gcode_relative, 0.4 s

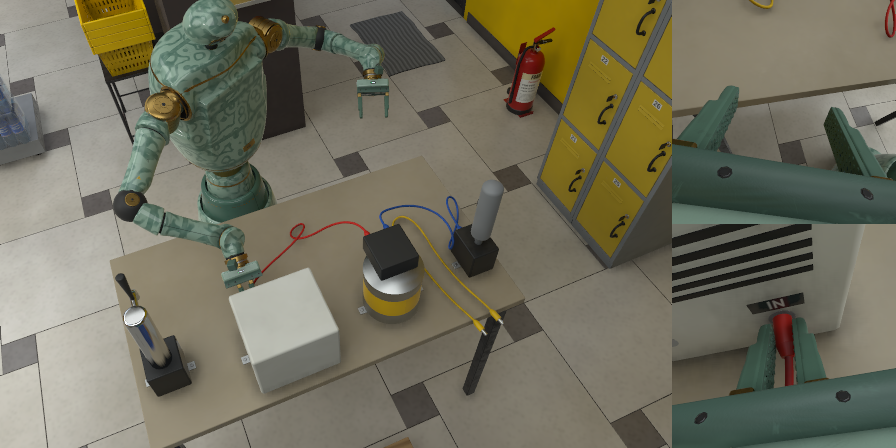R 562 -476 68, 69 -43 -59, -53 -85 0, 17. L 469 319 172, 48 -66 -57, -81 -58 -1, 78. Base. Camera 1302 -1019 1564, -37 49 -79, 82 58 -3

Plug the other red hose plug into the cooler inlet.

T1 G91 G1 X-1.8 Y1.3 Z0.0 A0.0 B0.0 C0.0 S0.0
T2 G91 G1 X-0.3 Y0.2 Z0.1
